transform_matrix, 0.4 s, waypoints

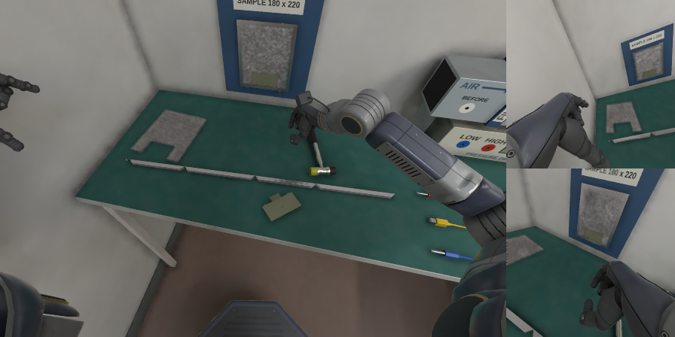R 567 -94 119, 6 42 -90, 100 -1 6, 13, tips 17 26 106, 18 65 106, 6 44 74, -10 40 66, -21 39 59. L 419 414 299, 32 -30 -90, -95 -9 -30, 72, tips 15 12 123, 15 -106 124, 6 -44 74, -10 -40 66, -21 -39 60. Base. Head 1 53. Camera 107 2 562, 60 1 -80, 2 -100 0
right matrix: -0.021 0.998 0.059 0.567 0.906 -0.006 0.424 -0.094 0.423 0.062 -0.904 0.119; gripper: 0.013; thumb: 0.017 0.026 0.106; index: 0.018 0.065 0.106; middle: 0.006 0.044 0.074; ring: -0.010 0.040 0.066; little: -0.021 0.039 0.059
left matrix: -0.008 -0.948 0.317 0.419 -0.950 -0.092 -0.299 0.414 0.313 -0.304 -0.900 0.299; gripper: 0.072; thumb: 0.015 0.012 0.123; index: 0.015 -0.106 0.124; middle: 0.006 -0.044 0.074; ring: -0.010 -0.040 0.066; little: -0.021 -0.039 0.060
base: 0.000 0.000 0.000
head: 0.016 0.921

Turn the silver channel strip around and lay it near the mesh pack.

right matrix: 0.031 0.999 0.045 0.546 0.955 -0.043 0.295 -0.064 0.296 0.033 -0.955 0.095; gripper: 0.009; thumb: 0.017 0.030 0.105; index: 0.018 0.062 0.106
left matrix: -0.008 -0.948 0.318 0.419 -0.950 -0.092 -0.299 0.414 0.313 -0.305 -0.900 0.299; middle: 0.006 -0.043 0.075
head: 0.018 0.921
